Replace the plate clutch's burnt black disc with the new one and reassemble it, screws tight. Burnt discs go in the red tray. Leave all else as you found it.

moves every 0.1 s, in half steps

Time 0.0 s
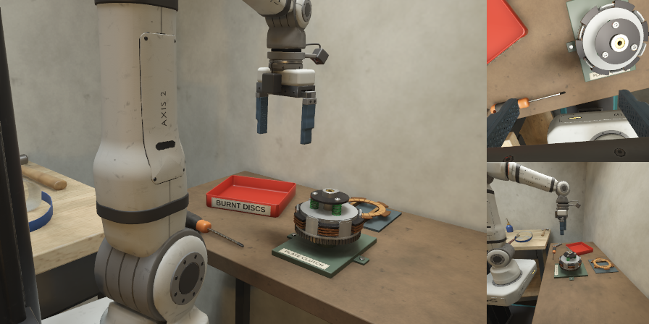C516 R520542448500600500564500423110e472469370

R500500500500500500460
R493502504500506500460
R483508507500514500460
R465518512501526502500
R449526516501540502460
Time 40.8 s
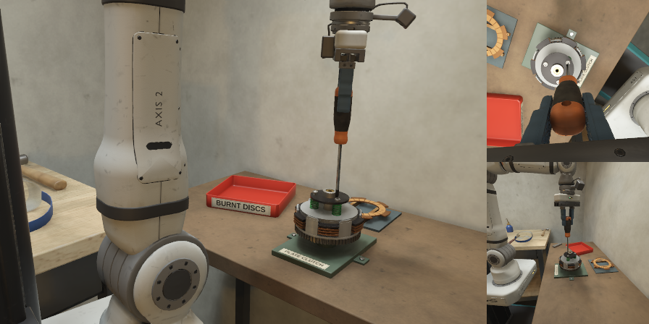C516 R544526432499600500483500401031e475469372

hold
hold
hold
R501500497
R501502497
R501508497
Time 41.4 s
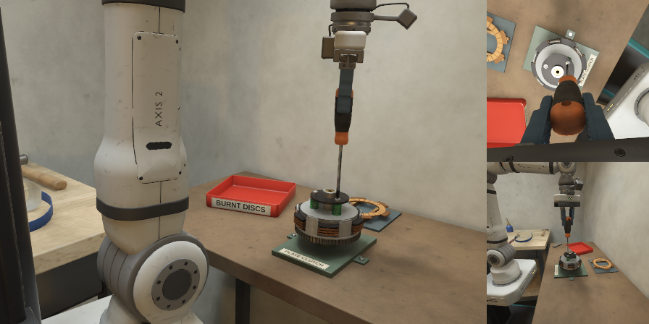C516 R545526432499600501477500403031e475469372

R500514500500492500500
R500512500500454500500
R501508497500408500500
R501508497500380500500
R501508497500374500500
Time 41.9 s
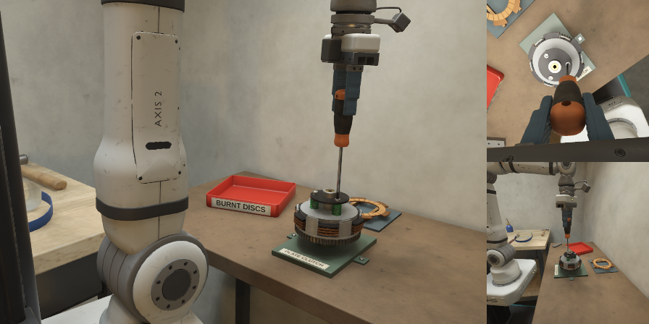C516 R545527431499600500537501407031e474469372

R499508498499374498500
R502508499500374500500
R502508499500372500500
R504508498500372500500
R503508501500372500500
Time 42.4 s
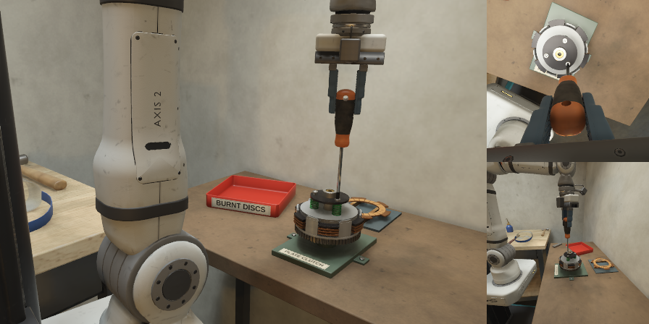C516 R545528431500600499599500489031e474469372

R503508501500374500500
R503506501500374500500
R503506501500374500500
R504506503500374500500
R502506504500374500500
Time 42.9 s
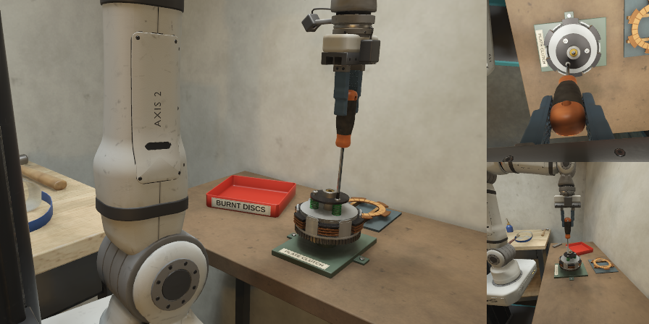C516 R546528431501600500557500582031e474469372

R502506504500374500500
R502506504500372500500
R502506504500372500500
R500504504500382500500
R499498503500422500500
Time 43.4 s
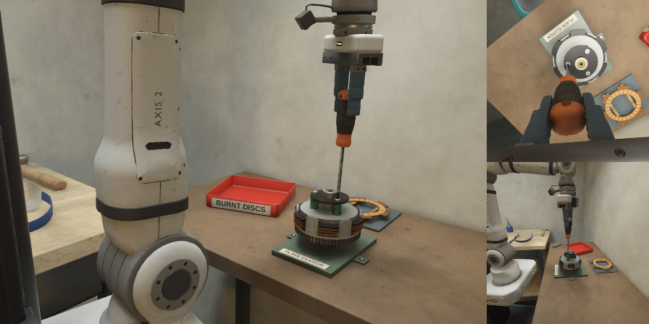C516 R546528432501600501459500591031e475469372

R499490503500474500500
R500488500500542500500
R499492498500594500500
R500498496498622501500
R500500496498628501500
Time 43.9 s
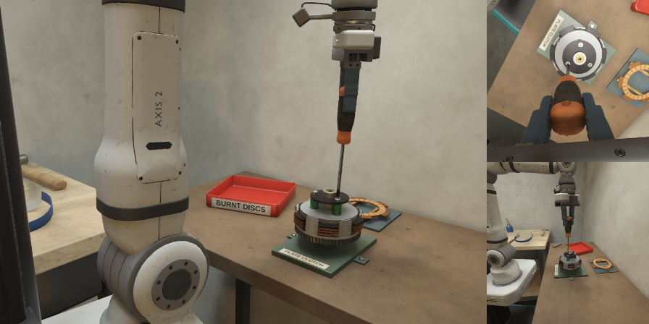C516 R546526432501600500515500599031e475469372

R498500496498630501500
R496500497500630500500
R496500497500628500500
R496500497500628500500
R497500499499628503500
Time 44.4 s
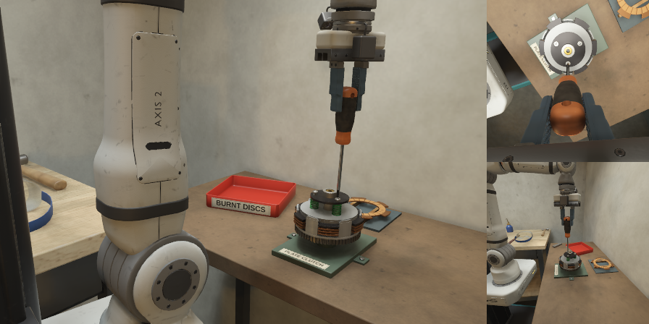C516 R545526431501600499595500531031e474469372

R496498502499630503500
R496498502498630501500
R496500502500630500500
R496500502500630500500
R499500503500630500500
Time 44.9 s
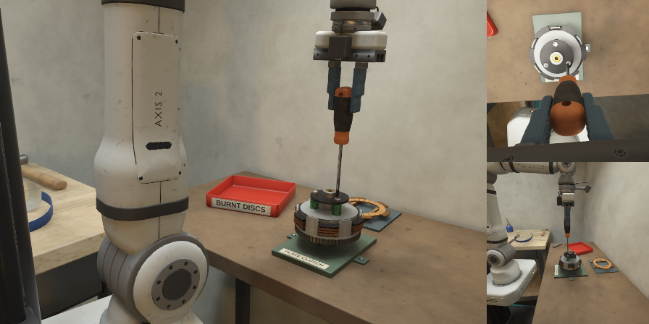C516 R545526431499600499570500428031e474469372

R499498503498628501500
R499500503498628501500
R499498503500630500500
R502500504500630500500
R502498504500630500500
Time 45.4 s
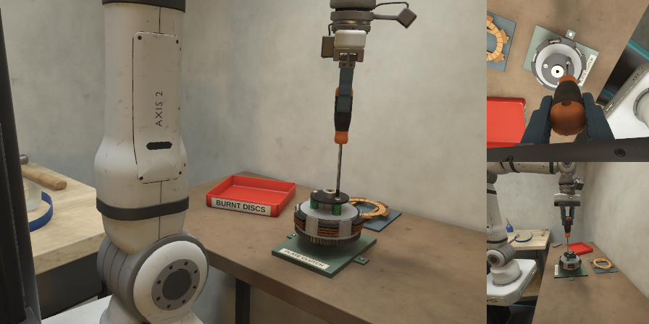C516 R545526432499600500467500406031e475469372

R504500503500630500500
R503500501500630500500
R503500501500620500500
R501508502500580500500
R500514500500526500500
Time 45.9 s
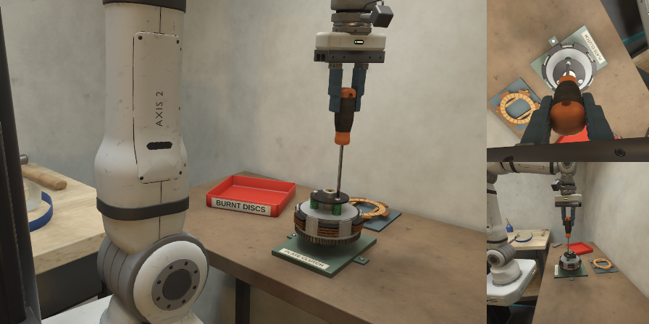C516 R545527433500600501406500466031e475469372

R497512499500458500500
R497506499500404500500
R497506499500376500500
R499506498500370500500
R498506496500368500500
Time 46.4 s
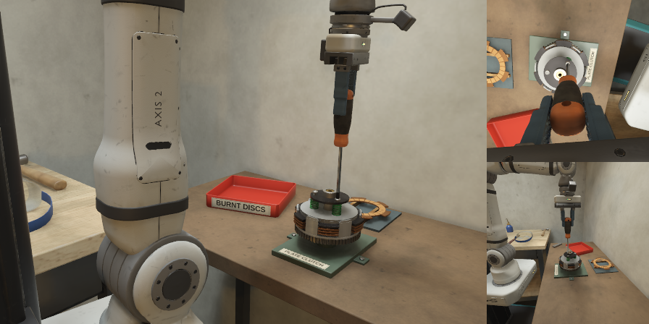C516 R545528432499600501461500408031e475469372

R499506498500368500500
R501506497500368500500
R501506497500368500500
R501506497500368500500
R501506497500368500500
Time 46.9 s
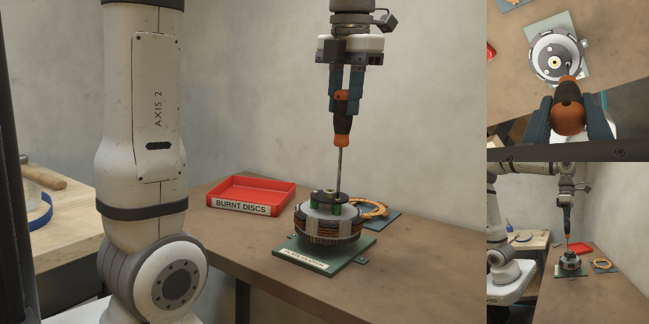C516 R545527431500600499566500425031e474469372

R504506498500368500500
R504506498500368500500
R504506500500368500500
R503506501500368500500
R503506501500368500500
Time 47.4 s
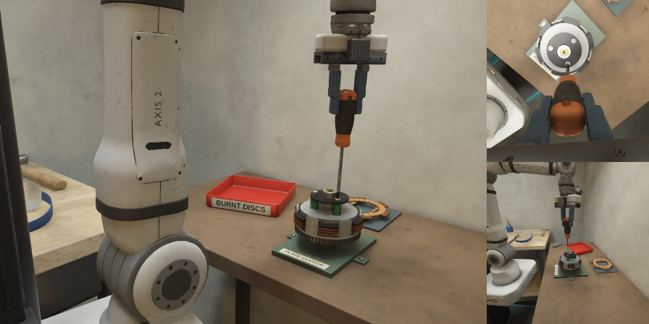C516 R546527431501600499597500526031e474469372

R503506501500368500500
R503506501500370500500
R504506503500370500500
R502506504500368500500
R502506504500368500500
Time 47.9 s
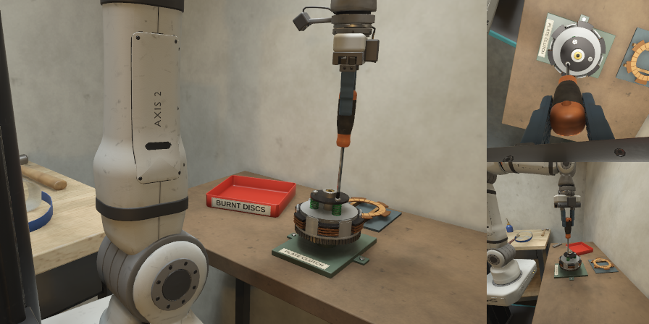C516 R546527431502600500531499595031e474469372

R500506504500368500500
R500506504500376500500
R501506502500418500500
R501506502500464500500
hold
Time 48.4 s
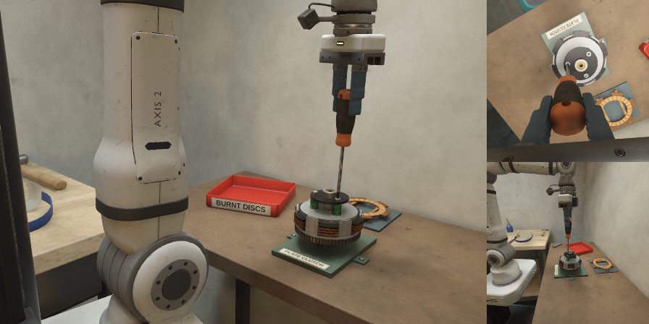C516 R546527432501600501453500588031e474469372

hold
hold
R500498500
R500490500500506500500
R500488500500548500500
R501492497500594500500
